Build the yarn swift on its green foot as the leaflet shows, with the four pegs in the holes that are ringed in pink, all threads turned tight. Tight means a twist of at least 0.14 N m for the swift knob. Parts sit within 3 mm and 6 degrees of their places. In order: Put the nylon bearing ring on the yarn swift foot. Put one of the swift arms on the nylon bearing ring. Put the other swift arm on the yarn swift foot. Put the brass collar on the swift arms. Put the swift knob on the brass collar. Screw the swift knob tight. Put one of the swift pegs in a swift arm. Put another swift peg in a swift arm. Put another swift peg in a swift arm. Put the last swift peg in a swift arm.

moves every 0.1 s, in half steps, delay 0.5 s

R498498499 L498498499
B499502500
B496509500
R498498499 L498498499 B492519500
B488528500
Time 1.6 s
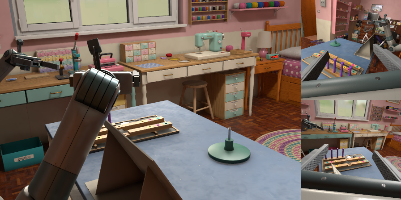C517 R470542457495510599600505504128e425603375 L379557592580507440444471422128e267607605

B484537500
B481545500
B478552499
B476557499
B474562499
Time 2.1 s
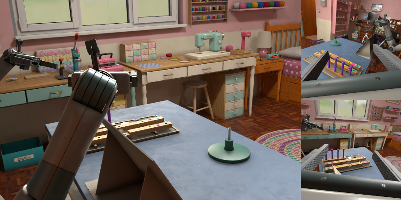C517 R466542462495510599600506504128e421603381 L376557597580507440444471422128e263607611

B472565500
B471566500
B471566500
B473565499
B474563499
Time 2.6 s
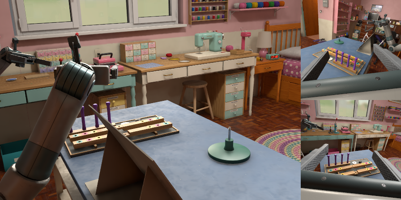C517 R450542487495510599600505504128e405603405 L360557622580507440444471422128e247607636

B475558500
B477553500
B480546500
B483539500
B487530500
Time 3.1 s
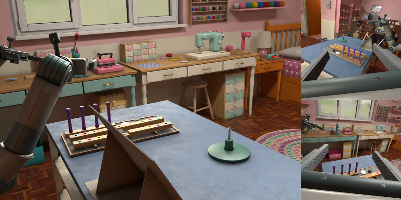C517 R430542517496510599600505504128e385603435 L340557653580507440444471422128e227607667

B491521500
B495511500
B499505499
B501504497
B501508494
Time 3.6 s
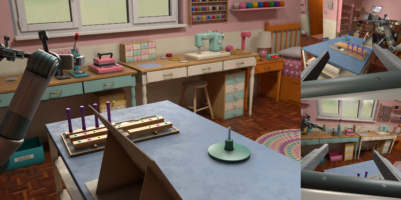C517 R416542538495510599600505504128e371603456 L326557673580507440444471422128e213607687

B501514490
B502520486
B503525483
B503529480
B503533477
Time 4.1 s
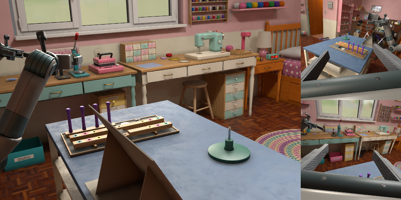C517 R415542540496510599600506503128e369603459 L326557676579507439443471423128e213607692

B504537474
B505542471
B506546468
B506550465
B506554462
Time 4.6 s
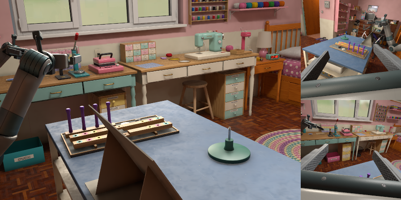C517 R413542543503510599600506497128e362603465 L333557685575507434439471427128e221607707

B507558459
B508561457
B508563456
B509566454
B509569451
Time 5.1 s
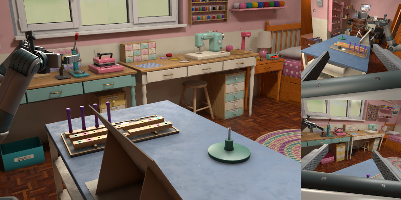C517 R410542549514510598599506485128e350603478 L347557699567507426430471434128e239607735

B510572449
B510573448
B510575448
B510576447
B511578446
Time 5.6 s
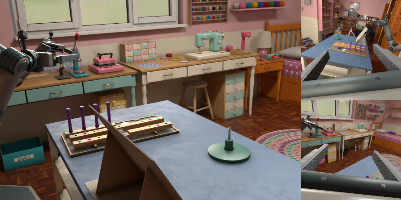C517 R407542558530510595595505469128e337603497 L369557716554507416421471446128e269607768

B511578445
B511579444
B511579444
B511579444
B511578445
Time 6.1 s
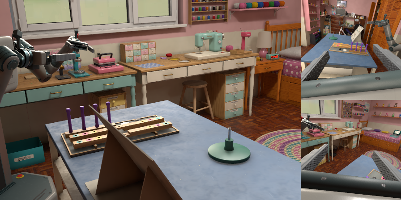C517 R406542568547510587587505452128e326603521 L399557731537507407412471462128e310607801

B511577446
B510576447
B510575447
B510574448
B510571450
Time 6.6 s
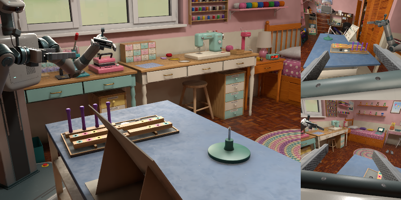C517 R407542579564510576576505435128e319603549 L432557740518507402406471481128e359607826

B509569452
B508566454
B508564455
B508560457
B507557460
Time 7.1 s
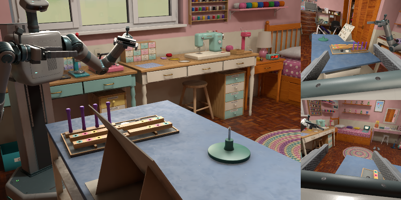C517 R410542589577510563563505422128e318603576 L465557742499507400404471499128e409607841

B506554463
B506550465
B506546467
B505541471
B504537474
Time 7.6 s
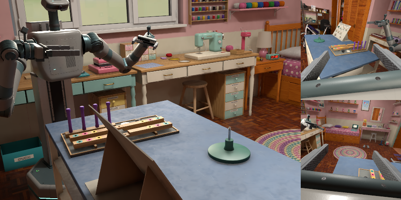C517 R414542597586510550550505413128e320603598 L492557739484507402405471514128e452607845

B503533477
B503529480
B503524483
B502519487
B501514490
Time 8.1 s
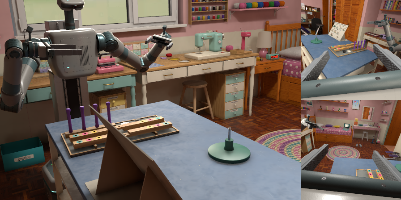C517 R417542602591510540540506408128e324603614 L511557735473507404407471524128e483607845

B501508494
B500504497
hold
hold
hold
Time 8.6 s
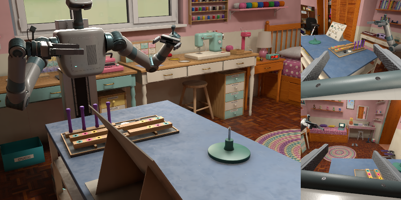C517 R419542604593510535534506406128e327603622 L520557731467507406409471529128e499607843

hold
hold
hold
hold
B499502498
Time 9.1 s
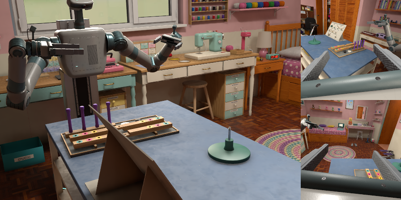C517 R419542604593510534534505406128e328603622 L521557731467507406409471530128e500607843

B499506495
B497510491
B496515488
B495520484
B494524480
B493528476
B492533472
B491537468
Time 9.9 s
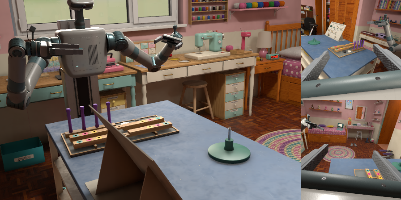C517 R418542605594510533532506406128e327603626 L522557730465507406410471531128e505607843

B490541465
B489545462
B489549459
B488553456
B488556453
